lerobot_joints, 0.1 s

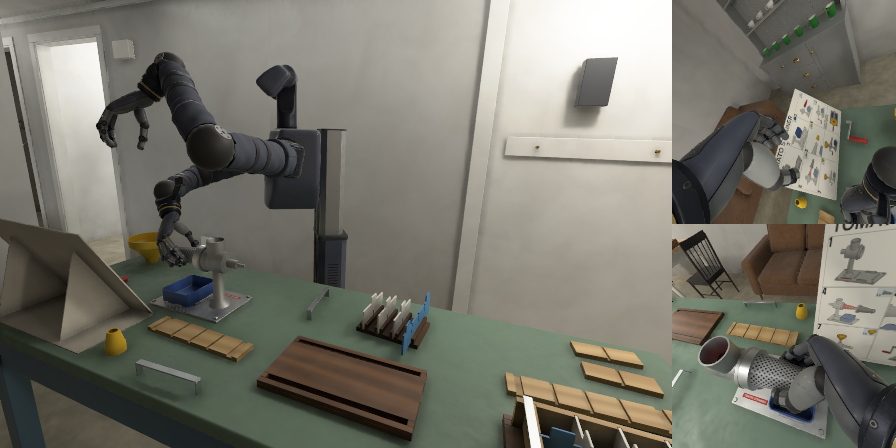R joints 73 -8 -90 77 -85 49 -141, 344 281 145, -67 21 -71, 53 81 -26, 42, tips 13 23 124, 21 82 129, 4 78 127, -12 79 122, -27 89 109. L joints 101 61 -56 117 78 -104 52, 476 280 449, 8 3 -100, -100 -6 -8, 47, tips 15 -16 125, 21 -78 126, 4 -78 126, -12 -78 122, -28 -81 110. Torso joints 709. Base. Camera 127 1277 487, -20 -95 -25, -98 20 3
{"right_j1.pos": 73.2, "right_j2.pos": -8.0, "right_j3.pos": -90.2, "right_j4.pos": 76.6, "right_j5.pos": -85.4, "right_j6.pos": 49.1, "right_j7.pos": -140.7, "right_grip.pos": 44, "right_thumb_x.pos": 13.4, "right_thumb_y.pos": 23.0, "right_thumb_z.pos": 124.0, "right_index_x.pos": 20.9, "right_index_y.pos": 82.5, "right_index_z.pos": 129.2, "right_middle_x.pos": 3.7, "right_middle_y.pos": 77.6, "right_middle_z.pos": 127.2, "right_ring_x.pos": -12.3, "right_ring_y.pos": 79.3, "right_ring_z.pos": 121.6, "right_little_x.pos": -27.2, "right_little_y.pos": 89.1, "right_little_z.pos": 109.2, "left_j1.pos": 100.6, "left_j2.pos": 61.2, "left_j3.pos": -56.3, "left_j4.pos": 117.1, "left_j5.pos": 77.6, "left_j6.pos": -103.9, "left_j7.pos": 51.7, "left_grip.pos": 49, "left_thumb_x.pos": 14.8, "left_thumb_y.pos": -16.2, "left_thumb_z.pos": 124.7, "left_index_x.pos": 21.5, "left_index_y.pos": -78.2, "left_index_z.pos": 126.1, "left_middle_x.pos": 3.6, "left_middle_y.pos": -77.6, "left_middle_z.pos": 125.6, "left_ring_x.pos": -12.2, "left_ring_y.pos": -77.8, "left_ring_z.pos": 121.8, "left_little_x.pos": -28.0, "left_little_y.pos": -81.4, "left_little_z.pos": 109.8, "t1.pos": 709.1, "forward.pos": 0.0, "left.pos": 0.0, "turn_left.pos": 0.0}

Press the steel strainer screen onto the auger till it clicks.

{"right_j1.pos": 73.6, "right_j2.pos": -8.1, "right_j3.pos": -90.1, "right_j4.pos": 76.6, "right_j5.pos": -85.3, "right_j6.pos": 49.4, "right_j7.pos": -140.3, "right_grip.pos": 48, "right_thumb_x.pos": 13.4, "right_thumb_y.pos": 20.0, "right_thumb_z.pos": 124.0, "right_index_x.pos": 20.9, "right_index_y.pos": 83.0, "right_index_z.pos": 129.2, "right_middle_x.pos": 3.7, "right_middle_y.pos": 80.6, "right_middle_z.pos": 127.2, "right_ring_x.pos": -12.3, "right_ring_y.pos": 83.3, "right_ring_z.pos": 121.6, "right_little_x.pos": -27.2, "right_little_y.pos": 93.1, "right_little_z.pos": 108.2, "left_j1.pos": 100.6, "left_j2.pos": 61.3, "left_j3.pos": -56.3, "left_j4.pos": 117.1, "left_j5.pos": 77.7, "left_j6.pos": -104.0, "left_j7.pos": 51.7, "left_grip.pos": 83, "left_thumb_x.pos": 14.7, "left_thumb_y.pos": 1.2, "left_thumb_z.pos": 124.5, "left_index_x.pos": 21.5, "left_index_y.pos": -95.2, "left_index_z.pos": 124.9, "left_middle_x.pos": 3.7, "left_middle_y.pos": -94.6, "left_middle_z.pos": 125.6, "left_ring_x.pos": -12.2, "left_ring_y.pos": -94.8, "left_ring_z.pos": 121.8, "left_little_x.pos": -27.9, "left_little_y.pos": -94.2, "left_little_z.pos": 107.7, "t1.pos": 709.1, "forward.pos": 0.0, "left.pos": 0.0, "turn_left.pos": 0.0}
